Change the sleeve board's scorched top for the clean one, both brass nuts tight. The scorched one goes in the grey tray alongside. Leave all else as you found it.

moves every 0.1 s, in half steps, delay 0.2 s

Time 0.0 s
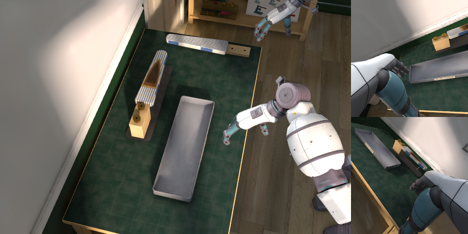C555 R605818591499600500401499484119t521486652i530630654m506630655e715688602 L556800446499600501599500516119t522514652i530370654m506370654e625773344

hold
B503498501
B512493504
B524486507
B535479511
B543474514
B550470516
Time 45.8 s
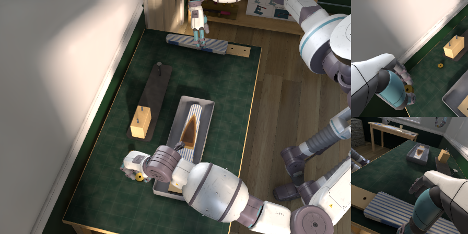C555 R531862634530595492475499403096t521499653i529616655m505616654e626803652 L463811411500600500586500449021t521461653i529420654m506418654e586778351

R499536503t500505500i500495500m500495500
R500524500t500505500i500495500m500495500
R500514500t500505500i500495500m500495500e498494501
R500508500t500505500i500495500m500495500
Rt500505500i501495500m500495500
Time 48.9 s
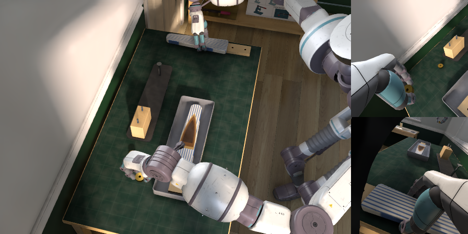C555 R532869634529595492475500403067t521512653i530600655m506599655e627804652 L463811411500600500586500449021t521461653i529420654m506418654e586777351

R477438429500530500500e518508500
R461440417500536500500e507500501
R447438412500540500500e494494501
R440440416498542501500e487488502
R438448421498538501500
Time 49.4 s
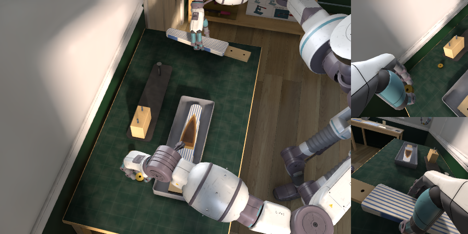C555 R528854619528595487454501411067t521512653i530600655m506599655e632807652 L463811411500600500586500449021t521461653i529420654m506418654e586778351

R441456426498536501500
R439466427499536503500
R435478424499538503500t504536494 Lt501476492i500515495m501508497
R424484419499542503500
R416484412499544503500
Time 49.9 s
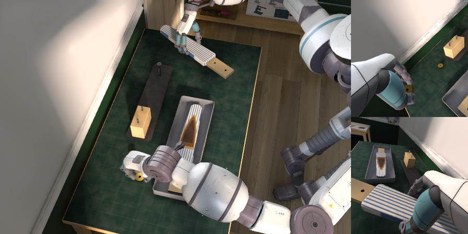C555 R511841597522595478426501433067t521512653i530600655m506599655e626801652 L463811411500600500586500449021t521461653i529420654m506418654e586777351

R410482408499546503500
R408482409499546503500
R406484410499546503500
R404486410499546503500e391388457
R404492410499546503500e385390440 Lt504477492
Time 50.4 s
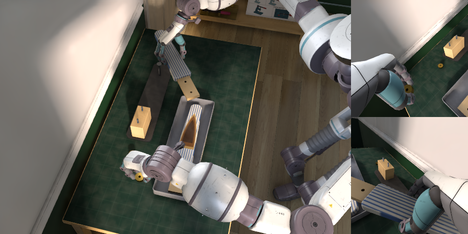C555 R488837573511595471405501468067t522512653i530600655m506599655e607781651 L463811411500600500586500449021t520461653i530421654m506417654e586777351

R405502412501544502500e383400425
R409506421502540504500e387418416
R418510430502536504500e398444416
R438510448502528504500
R458508467501520502500
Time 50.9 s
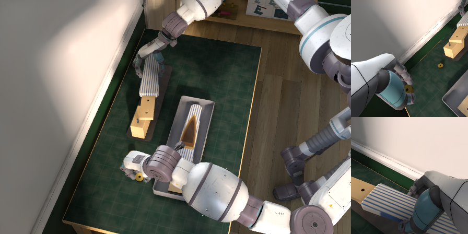C555 R462836550499595469400501508067t522512653i530600655m506599655e577753633 L463811411500600500586500449021t521460653i530421654m506417654e586777351

R477502484
R492500497501504502500
hold
Rt501535494
hold
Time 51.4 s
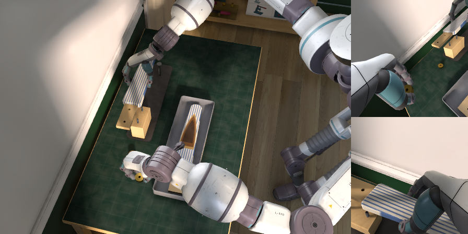C555 R452838541493595470403501523067t522512653i530600655m506599655e565748622 L463811411500600500586500449021t521460653i530421654m506417654e586778351

hold
R515498508
R531498519 Lt504477492m500510496
R543500526
R548500526
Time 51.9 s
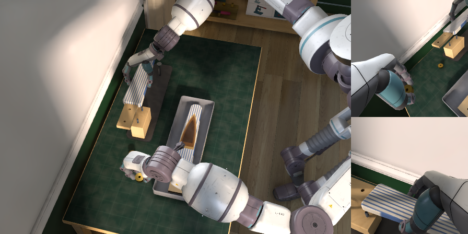C555 R453838541493595470403500523067t521512653i530600655m506599655e566748623 L463811411500600500586500449021t521460653i530421654m506417654e586778350

R541500525500498500500
R528500518
R515500508
hold
R502498499
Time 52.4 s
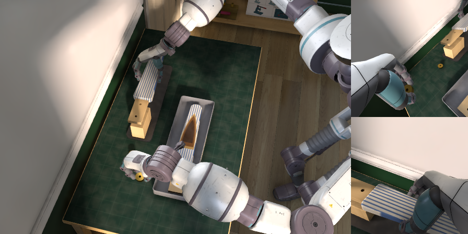C555 R463839548493595470403499523067t521512653i530600655m506599655e576753632 L463810411500600500586500449021t522460653i530421654m505418654e586778351

hold
hold
hold
R500500500
R500506500
R500510500
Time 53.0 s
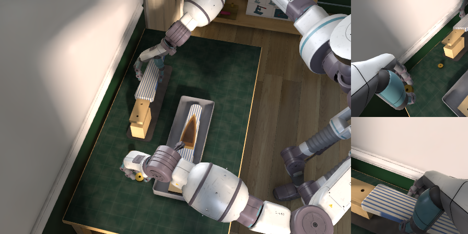C555 R464839548493595470403500523067t521512653i530600655m506599655e576753633 L463811411500600500586500449021t522460653i530421654m505418654e586778351

R500510500
R500508500
R502508499
R502508499
R500510500
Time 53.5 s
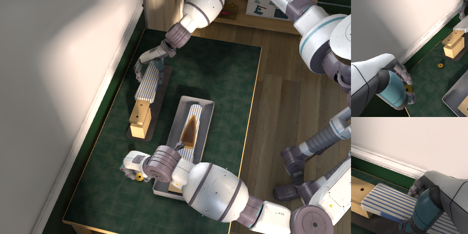C555 R464842548493595470403500523067t521512653i530600655m506599655e575754632 L463811411500600500586500449021t522460653i530421654m505418654e586778351

R501512502
R501512502
R500498500
hold
Lt501477492m501509497
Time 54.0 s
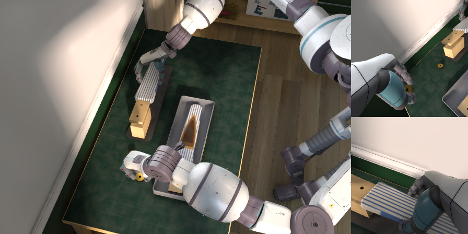C555 R464843548493595469403500522067t522512653i530600655m506599655e575754632 L463810411500600500586500449021t522460653i530421654m505418654e586778351

hold
hold
hold
R503498505
R502498508
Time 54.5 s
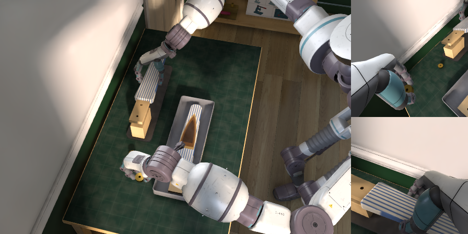C555 R464843548493595470403500523067t521512653i530600655m506599655e575754632 L463811411500600500586500449021t521460653i530421654m506417654e586778351

Rt503535494i499477496m501486496
R497498499
R496498491
R496498486
R501498488
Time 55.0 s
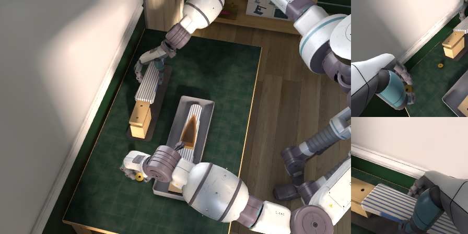C555 R464843549493595470403500523067t522512653i530600655m506599654e575754633 L463811411500600500586500449021t521460653i530421654m506417654e586778351

R507496492
R508496498
R504496505
R499498503
R497498499
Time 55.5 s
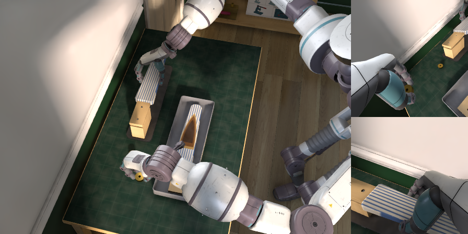C555 R464843548493595470403500523067t522511653i530600655m506599654e575754632 L463811411500600500586500449021t521460653i530421654m506417654e586778351

R498498496
hold
hold
hold
R499500498
R499504498
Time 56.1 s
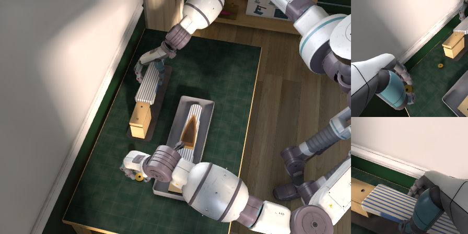C555 R464843548493595470403500523067t522511653i530600655m506599654e575754632 L463811411500600500586500449021t521460653i530421654m506417654e586778351

R501508497
R501510497
R501510497
R501510497
R501510497
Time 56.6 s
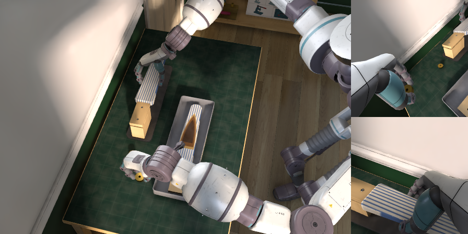C555 R464846548493595470403500523067t521511653i530599655m506599654e574754632 L463811411500600500586500449021t521460653i530421654m506417654e586778351

R499510498
R499510498
R502514499
R500498500
hold
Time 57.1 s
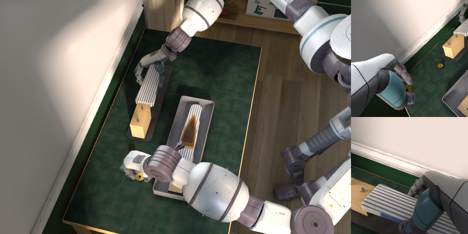C555 R464847548492595470403499523067t522511653i530599654m506598654e574755631 L463810411500600500586500449021t521460653i530421654m506417654e586778351

hold
hold
hold
hold
R501502497
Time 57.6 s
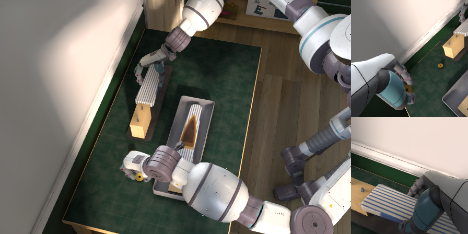C555 R464847548493595470403500523067t522511653i530599654m506598654e574755631 L463811411500600500586500449021t521460653i530421654m506417654e586778350

R501506497
R502510499
R502514499
R500498500
hold
R497500499
